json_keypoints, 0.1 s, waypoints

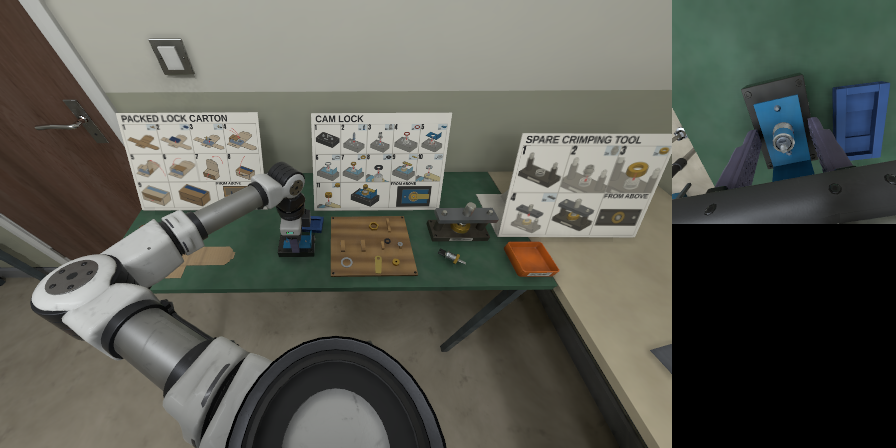R 684 112 42, 1 1 -100, 100 1 1, 53. Base. Head 0 50. Camera 247 0 633, 64 0 -77, 0 -100 0
{"arm": {"points": [683.0, 110.7, 161.7, 647.8, 112.0, 41.3, 721.1, 112.8, 42.2]}, "base": [0.0, 0.0, 0.000], "head": [-0.002, 0.872]}

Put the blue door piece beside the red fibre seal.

{"arm": {"points": [682.7, 110.5, 162.6, 648.0, 111.8, 42.2, 720.3, 112.6, 43.1]}, "base": [-0.6, -0.2, 0.000], "head": [-0.012, 0.867]}
